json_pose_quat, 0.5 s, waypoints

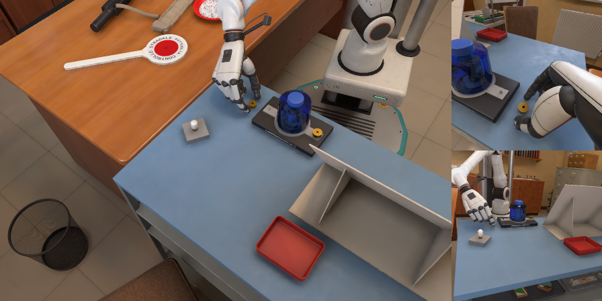R 482 -287 22, 9 46 -88, 99 -15 2, 26, tips 23 33 177, 22 99 178, 9 61 99, -14 58 89, -31 56 80. Base. Camera 1239 -5 926, -50 -26 -82, -39 92 -5
{"arm": {"position": [0.482, -0.287, 0.022], "rotation": [0.151, -0.733, -0.635, -0.192], "gripper": 0.026, "thumb": [0.023, 0.033, 0.177], "index": [0.022, 0.099, 0.178], "middle": [0.009, 0.061, 0.099], "ring": [-0.014, 0.058, 0.089], "little": [-0.031, 0.056, 0.080]}, "base": [0.000, 0.000, 0.000]}

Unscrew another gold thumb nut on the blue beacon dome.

{"arm": {"position": [0.490, -0.261, 0.141], "rotation": [0.059, -0.739, -0.664, -0.098], "thumb": [0.021, 0.034, 0.177], "middle": [0.009, 0.062, 0.106], "ring": [-0.014, 0.057, 0.093], "little": [-0.030, 0.056, 0.084]}}
